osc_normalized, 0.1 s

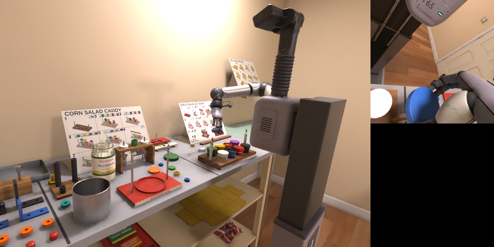R 346 -27 1045, 1 0 -100, -70 71 0, 52, tips 13 5 105, 21 70 105, 5 70 105, -8 36 46. Base. Camera -290 834 1317, 69 -68 -23, -69 -72 6

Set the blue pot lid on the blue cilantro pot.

[-0.040, -0.130, -0.044, 0.006, -0.003, -0.002, 0.08, 0.000, 0.000, 0.000, 0.000, 0.000, 0.000, 0.000, 0.000, 0.000, 0.000, 0.000, 0.000, 0.000, 0.000, 0.000]
